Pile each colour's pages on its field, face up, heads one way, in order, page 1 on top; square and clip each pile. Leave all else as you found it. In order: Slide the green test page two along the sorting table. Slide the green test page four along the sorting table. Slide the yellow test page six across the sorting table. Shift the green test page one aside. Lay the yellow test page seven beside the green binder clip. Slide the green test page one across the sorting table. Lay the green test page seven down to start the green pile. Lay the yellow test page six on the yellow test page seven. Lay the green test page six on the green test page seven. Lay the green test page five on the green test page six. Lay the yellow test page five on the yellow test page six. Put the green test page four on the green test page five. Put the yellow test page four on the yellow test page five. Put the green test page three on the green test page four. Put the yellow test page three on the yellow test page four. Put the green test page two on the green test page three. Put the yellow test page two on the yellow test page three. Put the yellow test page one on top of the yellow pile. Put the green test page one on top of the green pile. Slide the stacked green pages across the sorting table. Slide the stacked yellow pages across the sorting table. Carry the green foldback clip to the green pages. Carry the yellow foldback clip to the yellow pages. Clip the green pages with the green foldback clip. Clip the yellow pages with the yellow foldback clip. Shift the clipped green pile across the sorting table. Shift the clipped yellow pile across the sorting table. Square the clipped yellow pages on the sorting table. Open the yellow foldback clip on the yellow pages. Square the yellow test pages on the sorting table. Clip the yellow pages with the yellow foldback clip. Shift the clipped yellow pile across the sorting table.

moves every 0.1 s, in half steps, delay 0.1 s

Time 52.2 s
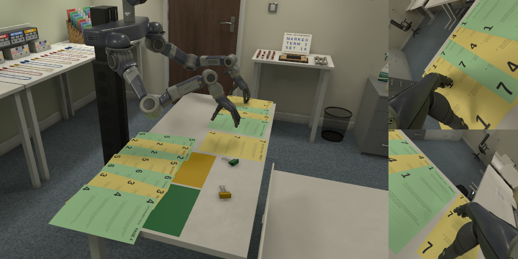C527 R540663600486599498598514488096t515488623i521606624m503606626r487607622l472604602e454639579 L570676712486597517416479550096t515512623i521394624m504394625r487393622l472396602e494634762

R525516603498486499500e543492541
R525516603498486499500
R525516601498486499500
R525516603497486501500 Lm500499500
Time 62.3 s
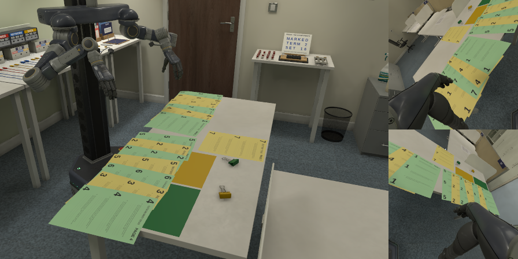C527 R393637619489599509575514435096t515488623i521606624m504606625r487607622l472604602e314620605 L465638702489599509425486564096t515512623i521394624m504393626r487393622l472396602e457604790

Li495500500m501555475r501552487l503537506
Li495500500m502552458r502563457l507561486
Lm502531456r502543447l506555457
Lm501510473r502515460l504527453
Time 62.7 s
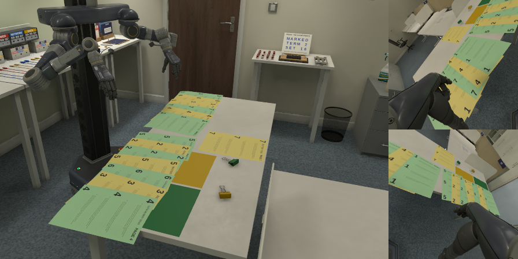C527 R393638618489599509575514436096t515488623i521606624m504606625r487607622l472604602e314620605 L465638702489599509425486564074t515512623i516395624m505452594r489455595l476448601e457604790

Lr501501486l501504471
Lm500500496r500500498l500499493
Lm500500498r500500497l501500497
Ll500500498
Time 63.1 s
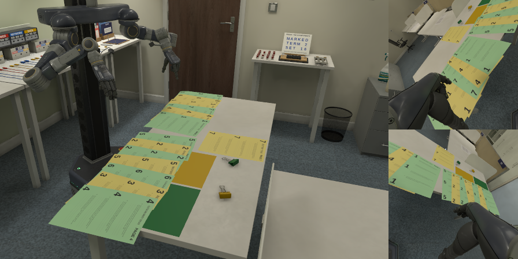C527 R393638618489599509575514436096t515488623i521606624m504606625r487607622l472604602e314620605 L465638702489599509425486564072t515512623i515394624m506456575r490460569l479461562e457604790

L496500500503504499500r500500498
L492502499506512496500r500500499
L490506498510522493500
L486510496513532490500e510498487
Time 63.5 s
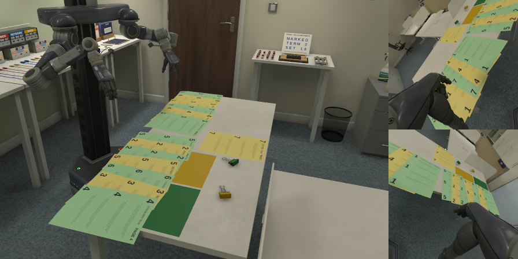C527 R393638618489599509575514435096t515488623i521606624m504606625r487607622l472604602e314620605 L464638702492599513429485568072t515512623i515394624m506456574r490460567l479461560e458603790

L481512494516540488500e513498480
L477514492521550483500e518494475
L478516490524558480500e522490470
L476518489527566479500e523490468
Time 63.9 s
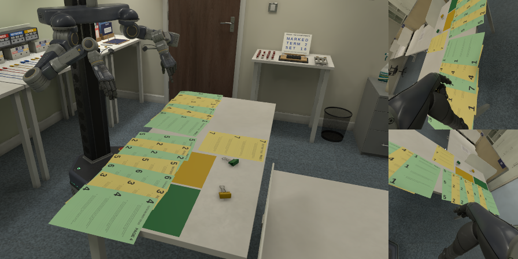C527 R393638618489599509575514435096t515488623i521606624m504606625r487607622l472604602e314619605 L461641701509596527454480586072t515512623i515394624m506456574r490460566l479461560e461602786

L476516489529572478500e522488464
L474516489530578476500e521488461
L474516489531582474500e520486459
L475514487532586473500e520484454
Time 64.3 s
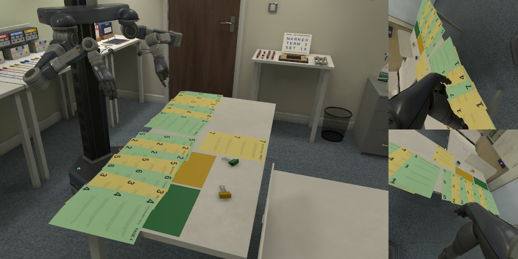C527 R393638618489599509575514435096t515488623i521606624m504606625r487607622l472604602e314620605 L457645698544584533502463593072t515512623i515394624m506456574r490460566l479461560e466600777

L477512483532588473500e517486451
L475512482532588473500e516486450
L474510480533588471500e516486448
L472508479532586473500e514488449
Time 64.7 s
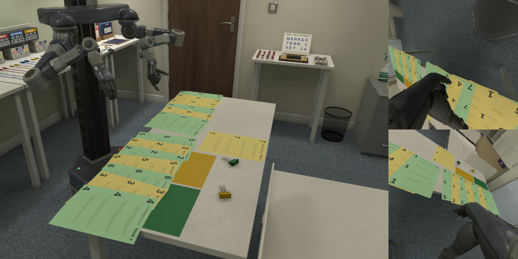C527 R393638618489599509575514436096t515488623i521606624m504606625r487607622l472604602e314620605 L453647693576564510545437563072t515512623i515394624m506456574r490460566l479461560e470596767

L472508479529584474500e509486454
L471506481527580475500e508484458
L471506481524574476500e505488459
L471506483523568477500e504490460
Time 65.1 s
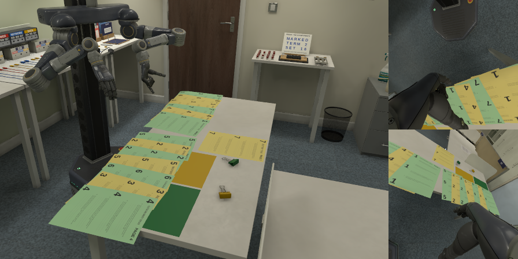C527 R393638618489599509575514436096t515488623i521606624m504606625r487607622l472604602e314620605 L447648687582549471555417513072t515512623i515394624m506456574r490460566l479461560e473593756

L473506486520560478500e505488465
L477504488517552481500e500492470
L478502490515542487500e500496476
L481502494511532490500e502494481
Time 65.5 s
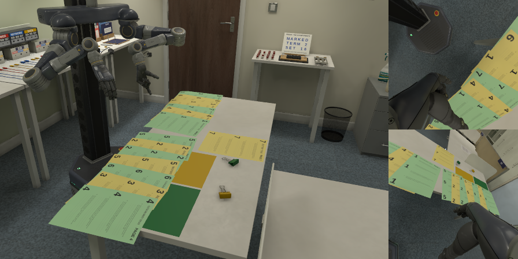C527 R393638618489599509575514435096t515488623i521606624m504606625r487607622l472604602e314620605 L442649682570544444539410479072t515512623i515394624m506456574r490460566l479461560e473591748

L488502497508522492500e499496487
L495502498504512495500
L497500501
hold
